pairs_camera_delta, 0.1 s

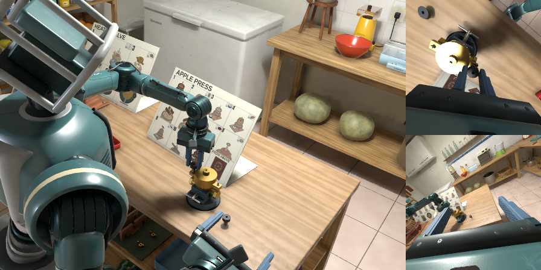R 74 196 785, 51 -28 81, 76 59 -27, 110. L -29 93 1345, -8 83 55, -93 -26 25, 26. Base. Camera 949, 8 -83 -55

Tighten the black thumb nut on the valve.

L: position x=+0 y=+0 z=+0 rotation rx=-1.0 ry=+10.4 rz=+6.9 grip=-26 | base forward=+0 left=+0 turn_left=+0.0
